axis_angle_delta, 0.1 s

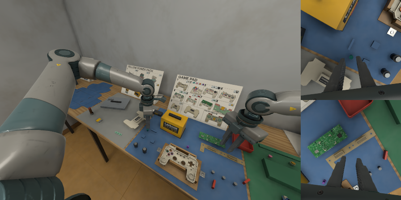R 528 -202 92, 0 1 -100, -78 -63 -1, 28. L 536 213 64, 0 1 -100, -90 -43 -1, 30. Base. Camera 138 34 545, 77 31 -56, 38 -93 0

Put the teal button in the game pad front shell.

right position: 2.5 -6.4 -0.1; rotation: -0.05 -0.02 1.00 8.0
left position: 0.0 0.0 0.0
base: 0.0 0.0 0.0
